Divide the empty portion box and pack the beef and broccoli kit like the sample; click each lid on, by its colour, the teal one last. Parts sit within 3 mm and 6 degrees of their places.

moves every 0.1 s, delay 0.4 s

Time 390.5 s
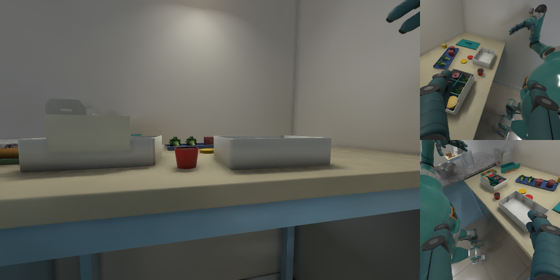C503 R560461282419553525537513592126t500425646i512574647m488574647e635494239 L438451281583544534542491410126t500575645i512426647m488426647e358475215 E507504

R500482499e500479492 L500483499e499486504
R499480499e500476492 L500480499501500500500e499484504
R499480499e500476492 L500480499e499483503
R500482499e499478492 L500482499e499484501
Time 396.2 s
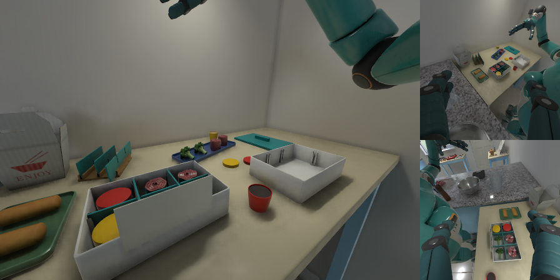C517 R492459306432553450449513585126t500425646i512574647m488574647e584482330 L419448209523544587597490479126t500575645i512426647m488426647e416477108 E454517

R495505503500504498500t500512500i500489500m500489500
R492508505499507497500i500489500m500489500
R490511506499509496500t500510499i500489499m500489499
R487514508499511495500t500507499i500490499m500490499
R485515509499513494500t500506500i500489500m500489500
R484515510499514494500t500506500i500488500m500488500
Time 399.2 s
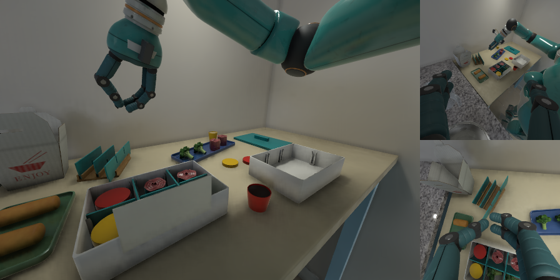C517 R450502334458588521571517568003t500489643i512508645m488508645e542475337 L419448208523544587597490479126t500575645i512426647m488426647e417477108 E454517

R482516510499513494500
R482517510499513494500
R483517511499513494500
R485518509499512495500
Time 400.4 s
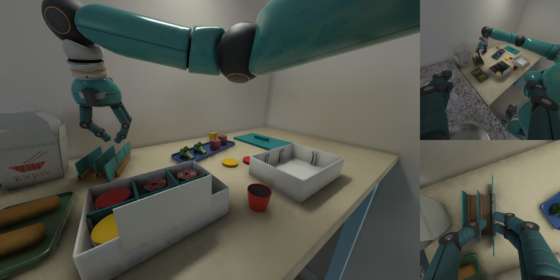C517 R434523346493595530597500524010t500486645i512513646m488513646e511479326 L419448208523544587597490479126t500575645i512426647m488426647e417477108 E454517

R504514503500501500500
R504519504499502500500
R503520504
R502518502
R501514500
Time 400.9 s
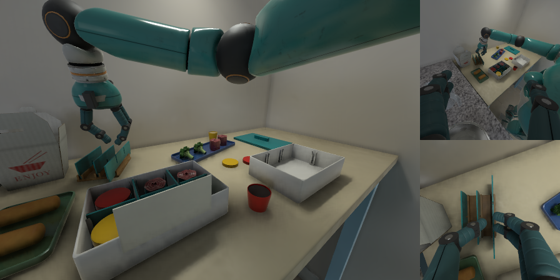C517 R434525346493595530597500524010t500486645i512513646m488513646e512480326 L419448208523544587597490479126t500575645i512426647m488426647e417477108 E454517

R500508499
R500503500
hold
R500500500t500503500i500496500m500496500
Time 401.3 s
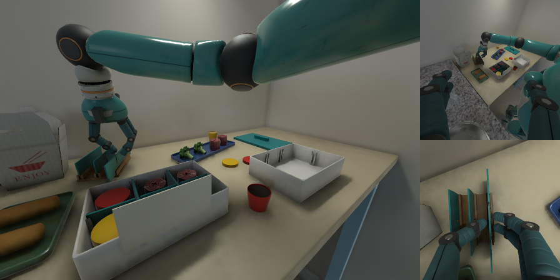C517 R435533347493595530597500523010t500486645i512513646m488513646e513484326 L419448208523544587597490479126t500575645i512426647m488426647e417477107 E454517

Rt500504500
Rt500504500i500495500m500495500
Rt500504500i500495500m500495500
Rt500504500i500495500m500495500
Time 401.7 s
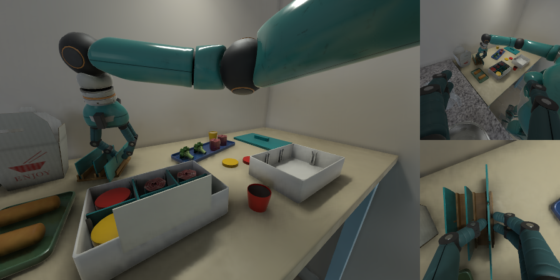C517 R435534347493595530597500523009t500486645i512513646m488513646e513484326 L419448208523544587597490479126t500575645i512426647m488426647e417477108 E454517

Rt500500499i500499500m500499500
Rt500508496i500494497m500494497
Rt500516492i500488494m500488494
Rt500521489i500484492m500485492
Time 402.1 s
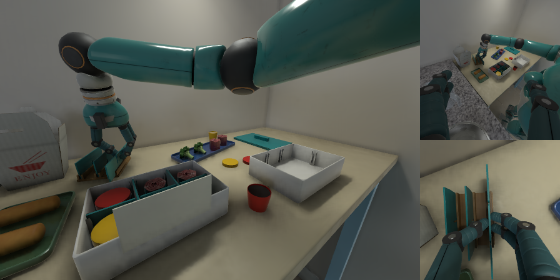C517 R435534347493595530597500523001t500490646i512508647m488508647e513484326 L419448208523544587597490479126t500575645i512426647m488426647e417477108 E454517

hold
Ri500484492m500484492
hold
hold
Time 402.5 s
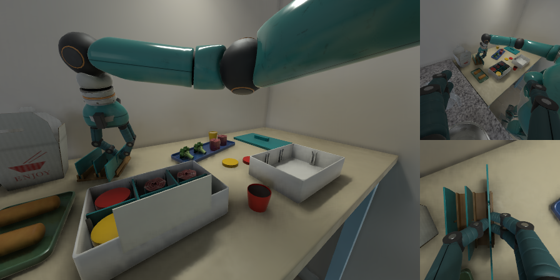C517 R435534347493595530597500523000t500492645i512507646m488506646e513484326 L419448208523544587597490479126t500575645i512426647m488426647e417477108 E454517

R501500500
R503500501
R505500502
R506500502
R507500501
R506500501
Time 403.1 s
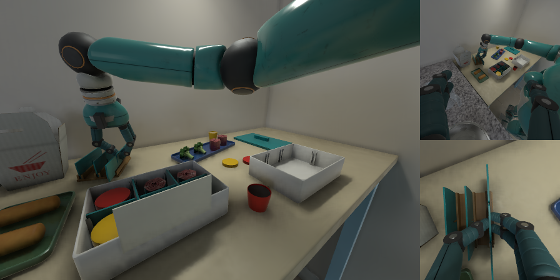C517 R436534347493595530597500523000t500492644i512507646m488506646e514484326 L419448208523544587597490479126t500575645i512426647m488426647e417477108 E454517

R506500501
R506500502
R506500502
R506500501
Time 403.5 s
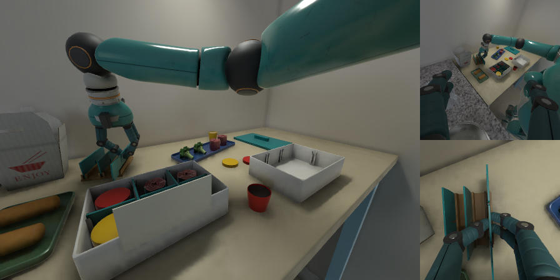C517 R438534348493595530597500523000t500492644i512507646m488506646e516485328 L419448208523544587597490479126t500575645i512426647m488426647e417477108 E454517

R506500501
R506500502
R506500502
R505500501
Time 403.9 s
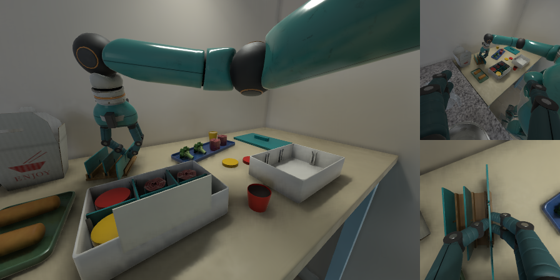C517 R441534348493595530597500523000t500492644i512507646m488506646e519485329 L419448208523544587597490479126t500575645i512426647m488426647e417477108 E454517

R505500501
R505500501
hold
hold
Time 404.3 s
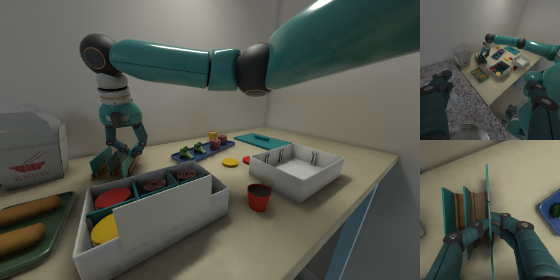C517 R443534349493595530597500523000t500492644i512507646m488506646e521485330 L419448208523544587597490479126t500575645i512426647m488426647e417477108 E454517

hold
R500491500
R500480500e500487502
R500467501
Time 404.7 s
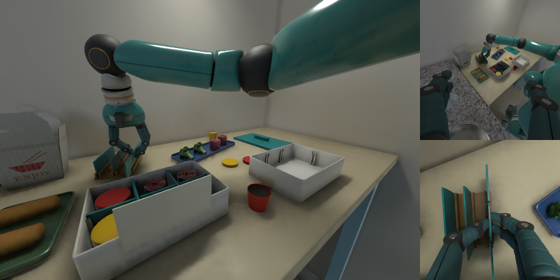C517 R445534349493595530597500523000t500492644i512507646m488506646e522485330 L419448208523544587597490479126t500575645i512426647m488426647e417477108 E454517

R502461500501499500500
R512464499501494500500
R524472497500488500500
R534485496500484500500
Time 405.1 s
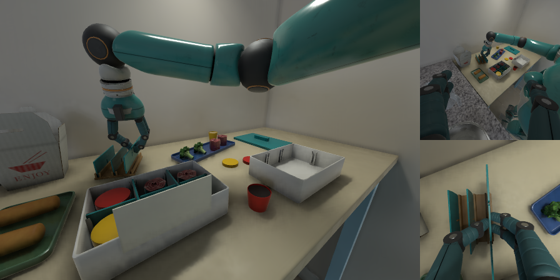C517 R445526349493595530597500523000t500492644i512507646m488506646e522481331 L419448208523544587597490479126t500575645i512426647m488426647e417477107 E454517

R539496496500482500500
R540501496500481499500e549497509
R539501496500481499500
R539501495499480499500
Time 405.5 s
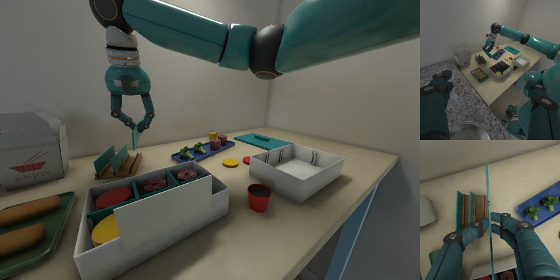C517 R453515348488595529593500537000t500492644i512507646m488506646e533476335 L419448208523544587597490479126t500575645i512426647m488426647e417477108 E454517

R539502495499480500500
R540502496500481500500
R539501496500481500500
R539501495499481499500
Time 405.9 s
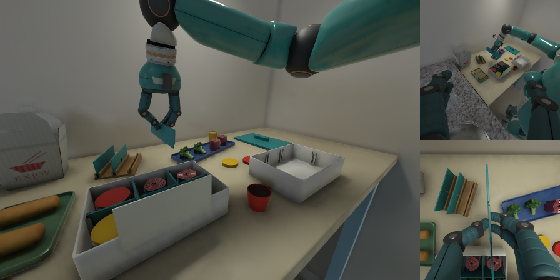C517 R470515346481595525578500562000t500492644i512507646m488506646e553475337 L419448208523544587597490479126t500575645i512426647m488426647e417477107 E454517

R539501495499481499500
R539501496500480500500
R539501496500480500500i500483492m500485493
R539502496499480499500
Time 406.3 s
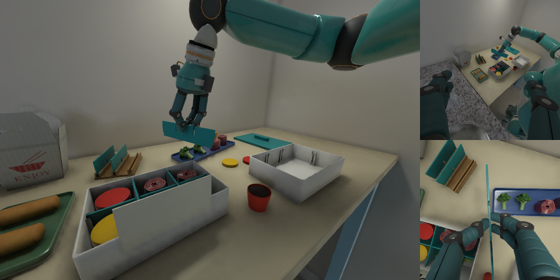C517 R487515344474595518557500582000t500492644i512507646m488506646e575470334 L419448208523544587597490479126t500575645i512426647m488426647e417477107 E454517

R539502495499481499500
R538501495500481500500
R539501495500480500500
R539501496500480500500e513454466
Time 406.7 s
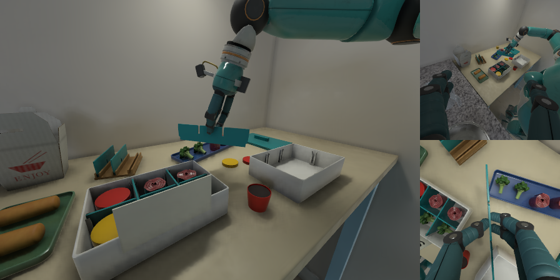C517 R503516341471595510531500595000t500492644i512506646m488506646e594458325 L419448208523544587597490479126t500575645i512426647m488426647e417477107 E454517

R538501497500480500500
R538501496500480500500
R538501496499480500500
R539500496499480500500
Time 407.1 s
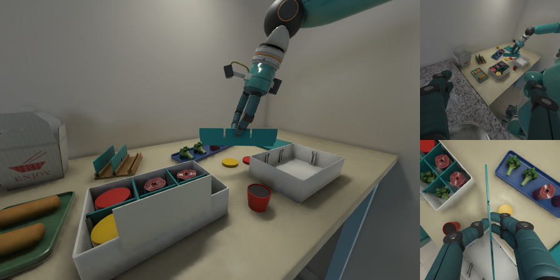C517 R520516339469595501503500600000t500492644i512506646m488506646e603437310 L419448208523544587597490479126t500575645i512426647m488426647e417477108 E454517

R538501496500480500500
R536503495500480500500
R533505496500482500500
R525508497500487499500
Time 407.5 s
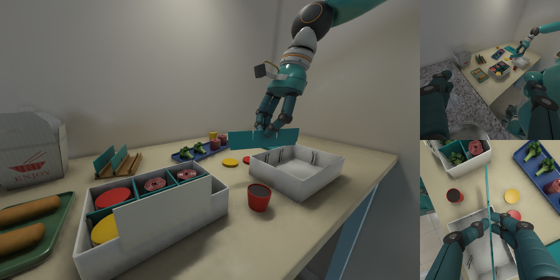C517 R536516337470595492475500597000t500492644i512506646m488506646e606428300 L419448208523544587597490479126t500575645i512426647m488426647e417477108 E454517

R517510498500491499500
R508507499
R502503500
hold
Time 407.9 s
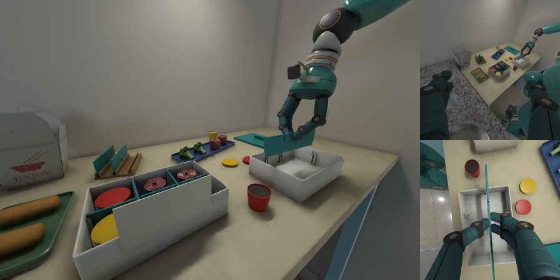C517 R550518335473595485452500588000t500492644i512506646m488506646e608426295 L419448208523544587597490479126t500575645i512426647m488426647e417477108 E454517

hold
R501501502502501501500
R502504503504502502500
R502508502504502503500
R502511502503502502500
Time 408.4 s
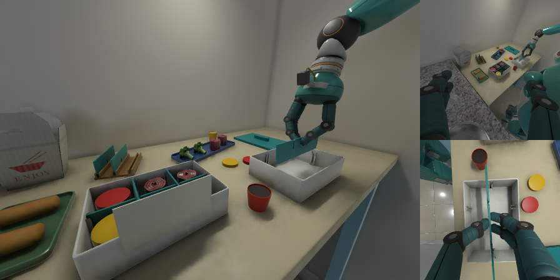C517 R552520335474595484449500586000t500492644i512506646m488506646e608427295 L419448208523544587597490479126t500575645i512426647m488426647e417477108 E454517

R501514501502502501500
R500516500
R500517500
R500517500
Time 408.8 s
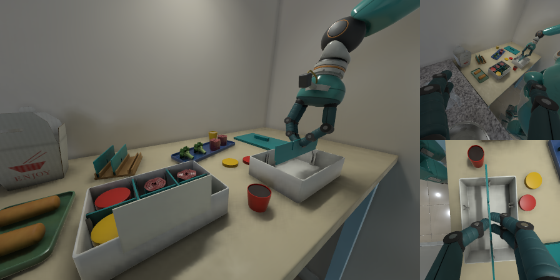C517 R553523336470595489451494587000t500492644i512506646m488506646e609426294 L419448208523544587597490479126t500575645i512426647m488426647e417477108 E454517

R500516500
R500514499
R500509500
hold
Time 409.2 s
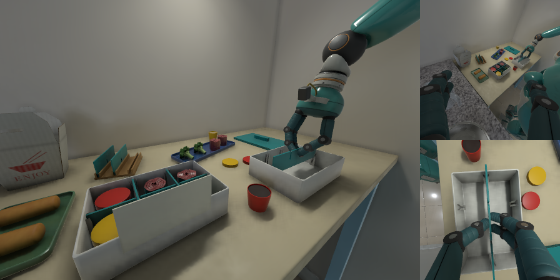C517 R553530336470595491452493587000t500492644i512506646m488507646e608429297 L419448208523544587597490479126t500575645i512426647m488426647e417477108 E454517

hold
Rt500514493i500487493m500488494
Rt500505498i500495498m500496498
Rt500499500i500501500m500501500
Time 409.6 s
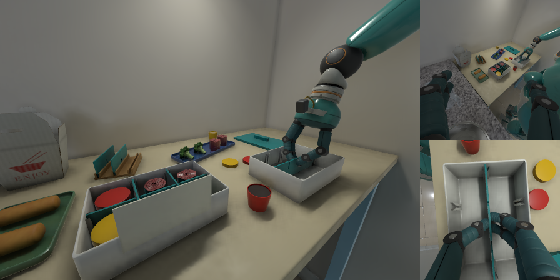C517 R553534336470595491452493587000t500492644i512506646m488507646e608430300 L419448208523544587597490479126t500575645i512426647m488426647e417477107 E454517

Rt500498500i500502500m500502500
Rt500497500i500503500m500503500
Rt500497500i500503500m500503500
hold
Ri500503500m500503500
R500498500t500498500
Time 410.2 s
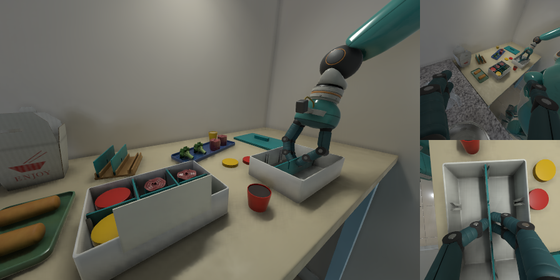C517 R553534336470595491452493587002t500490645i512509646m488509646e608430300 L419448208523544587597490479126t500575645i512426647m488426647e417477108 E454517

R500491500i500502500m500502500
R498482500
R490475501500504500500
R480472502500509500500t500499501
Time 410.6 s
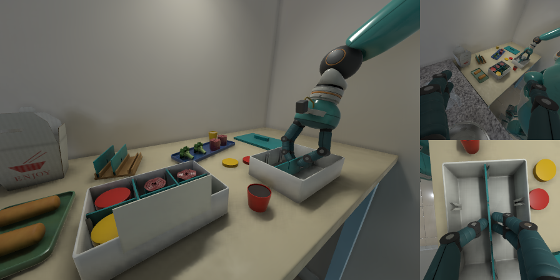C517 R553534336470595491452493587008t500487645i512512646m488512646e608430300 L419448208523544587597490479126t500575645i512426647m488426647e417477108 E454517

R469481504499513500500
R460493505499517501500
R456499505499519501500
R456499505499520501500
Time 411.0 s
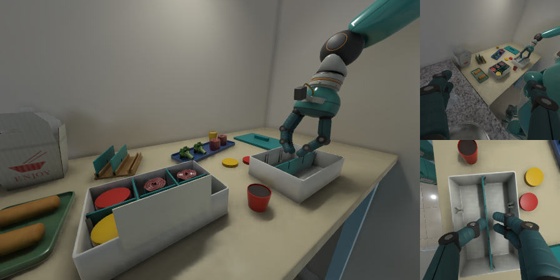C517 R549524337470595493457493590010t500486645i512513647m488513646e608427296 L419448208523544587597490479126t500575645i512426647m488426647e417477108 E454517

R455498505499520501500
R454498505499519500500
R455498506499519500500
R456498506500520501500
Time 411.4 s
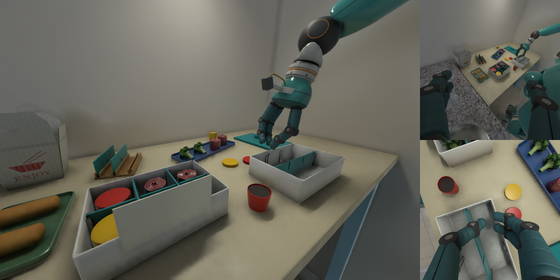C517 R531522339468595500482494598011t500485646i512513647m488513646e604431304 L419448208523544587597490479126t500575645i512426647m488426647e417477108 E454517

R455497506500521501500
R454498506500521501500e467554533
R453498506500520501500
R453498506500519501500
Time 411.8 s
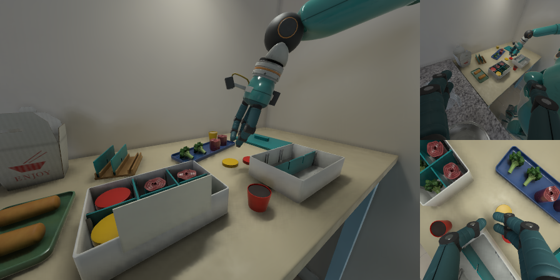C517 R512522342469595508510495599011t500485646i512513647m488513646e600450319 L419448209523544587597490479126t500575645i512426647m488426647e417477108 E454517

R454499505499519500500
R454498505499520500500
R455498505499520501500
R455499505499519501500
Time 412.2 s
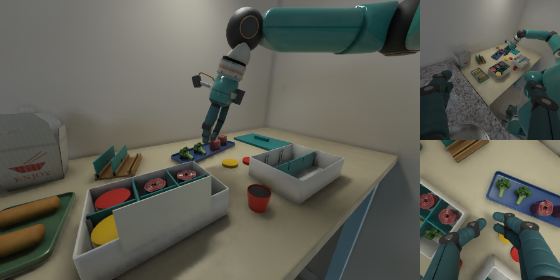C517 R492522345471594516539496592011t500485646i512513647m488513646e583470331 L419449208523544587597490479126t500575645i512426647m488426647e417477107 E454517

R454499505500519501500
R454498505500519500500
R455498505499519500500
R454499505499520501500
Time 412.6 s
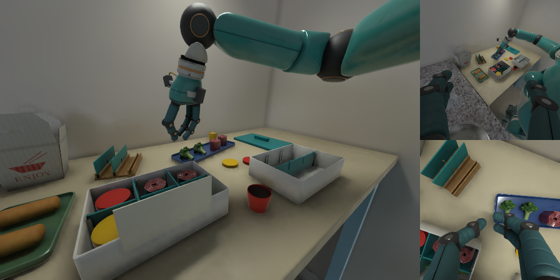C517 R473521347476595522563498577011t500485646i512513647m488513646e560479336 L419449208523544587597490479126t500575645i512426647m488426647e417477107 E454517

R454499505500519501500
R455499505500519501500
R457500505500518501500e449492483
R460503505500516501500e453491480
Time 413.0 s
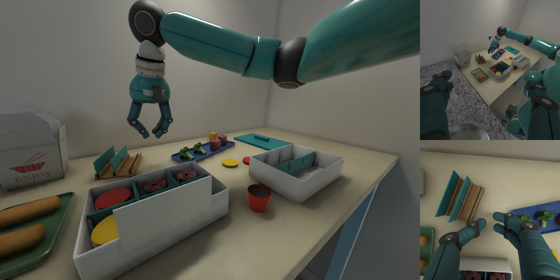C517 R453520350483595526583499556011t500485646i512513647m488513646e535481335 L419449208523544587597490479126t500575645i512426647m488426647e417477107 E454517

R470507504500512501500e464496482
R482509502500508501500e478500487
R493508502500504500500
hold
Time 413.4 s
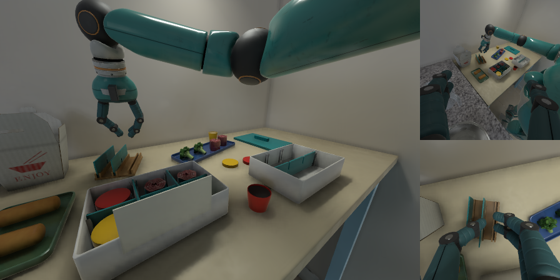C517 R435521352490595529595500532011t500485646i512513647m488513646e513478327 L419449208523544587597490480126t500575645i512426647m488426647e417477108 E454517

R500500500
hold
R500501500
R503506502
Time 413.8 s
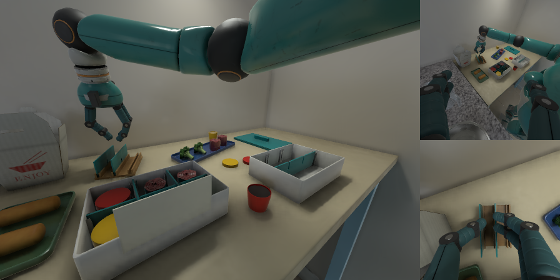C517 R430523353493595530597500525011t500485646i512513647m488513646e507478323 L419448208523544587597490479126t500575645i512426647m488426647e417477107 E454517

R507513504500501500500
R508518504
R506520503
R503519501
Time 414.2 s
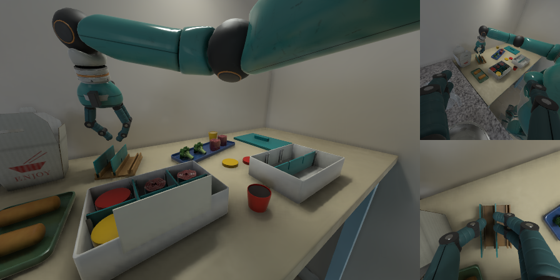C517 R431524353492595530597500525011t500485646i512513647m488513646e508479324 L419448208523544587597490479126t500575645i512426647m488426647e417477107 E454517

R501515500
R500508499
hold
R500500500
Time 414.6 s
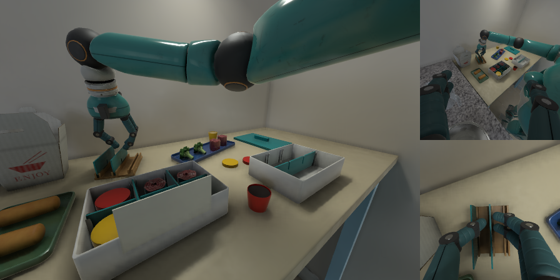C517 R433532354493595530597500524011t500485646i512513647m488513646e510484324 L419448208523544587597490479126t500575645i512426647m488426647e417477107 E454517

Rt500506500i500495500m500495500
hold
Rt500506500i500495500m500495500
Rt500506500i500495500m500495500
Rt500501500i500495500m500495500
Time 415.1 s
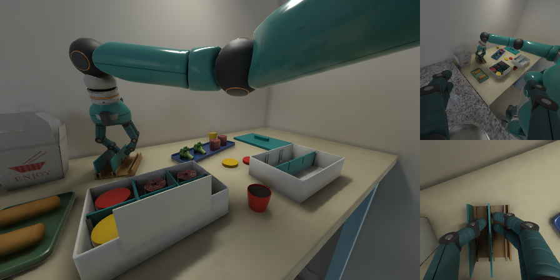C517 R433534354493595530597500524009t500486646i512512647m488512646e511485324 L419448208523544587597490479126t500575645i512426647m488426647e417477107 E454517

Rt500508496i500494497m500494497
Rt500516491i500488494m500489494
Rt500523486i500484491m500485491
Rt500522487m500485492
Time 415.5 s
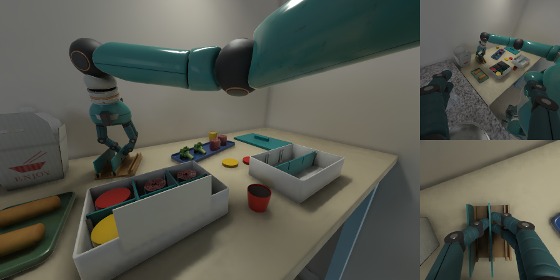C517 R433534354493595530597500524000t500491647i512508648m488508647e511485324 L419448208523544587597490479126t500575645i512426647m488426647e417477107 E454517

R500496500i500484492m500484492
R500491500
R500483500
R500474500
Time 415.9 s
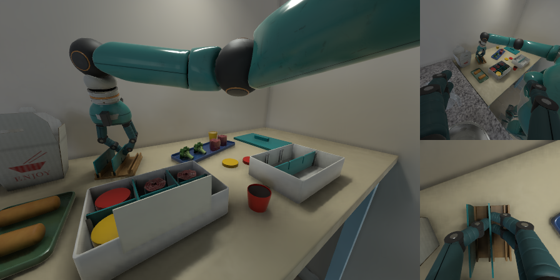C517 R433534354493595530597500524000t500493645i512507646m488507646e511485324 L419448208523544587597490479126t500575645i512426647m488426647e417477107 E454517

R500468500
R500468501e498481502
R500473501e499483502
R501479500
